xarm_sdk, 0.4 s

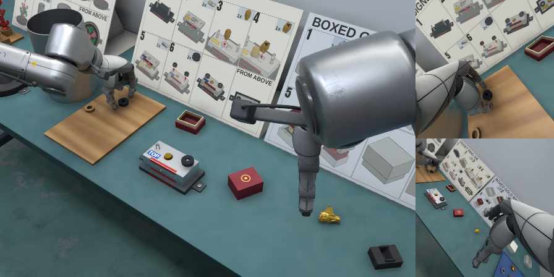R 384 -411 282, 0 0 -100, 100 0 0, 104, tips 9 -10 133, 25 112 135, 7 113 135, -11 113 131. L 741 52 28, 1 0 -100, -96 29 0, 24, tips 14 -23 134, 16 -79 135, 7 -47 80, -11 -43 71. Base. Camera -11 -396 688, 70 21 -69, 28 -96 -1
right.set_servo_cartesian([383.8, -410.9, 281.9, -179.8, -0.2, 90.0])
right.set_gripper_position(850)
right.move_thumb(8.8, -10.0, 133.1)
right.move_index(24.9, 112.2, 134.9)
right.move_middle(6.5, 112.7, 135.3)
right.move_ring(-11.4, 113.1, 131.4)
left.set_servo_cartesian([741.2, 51.6, 27.7, -179.7, 0.1, -106.9])
left.set_gripper_position(195)
left.move_thumb(14.0, -23.0, 134.0)
left.move_index(16.1, -79.1, 135.4)
left.move_middle(6.9, -46.8, 80.2)
left.move_ring(-10.7, -43.3, 71.1)
base.move(0.0, 0.0, 0.0)

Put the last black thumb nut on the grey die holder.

right.set_servo_cartesian([383.7, -411.0, 281.9, -179.9, -0.1, 90.0])
left.set_servo_cartesian([741.0, 51.0, 26.4, -179.7, 0.1, -106.9])
left.set_gripper_position(156)
left.move_thumb(14.5, -27.0, 134.0)
left.move_index(16.1, -74.6, 135.4)
left.move_middle(6.8, -47.4, 79.8)
left.move_ring(-10.4, -43.6, 70.7)
base.move(0.0, -0.2, 0.0)
